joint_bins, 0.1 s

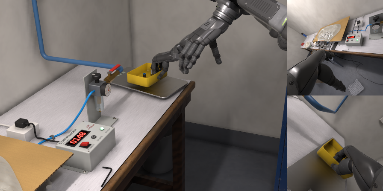R joints 27 105 -48 103 33 -41 92, 421 -659 800, 14 -21 -97, 68 -69 25, 0, tips 16 41 124, 22 54 126, 5 51 124, -12 48 122, -28 50 110. L joints 127 4 -82 80 -101 96 -105, 517 -80 1081, 0 0 -100, -100 0 0, 96, tips 15 12 123, 21 -106 124, 4 -106 125, -13 -107 122, -28 -104 102. Torso joints 177. Camera 1042 895 1522, -30 -85 -44, -94 35 -4

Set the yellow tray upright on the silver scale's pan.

128 127 127 127 126 128 129 0 128 128 128 128 128 128 128 128 128 128 128 128 128 128 128 128 128 128 128 128 128 128 255 128 128 128 128 128 128 128 128 128 128 128 128 128 128 128 128
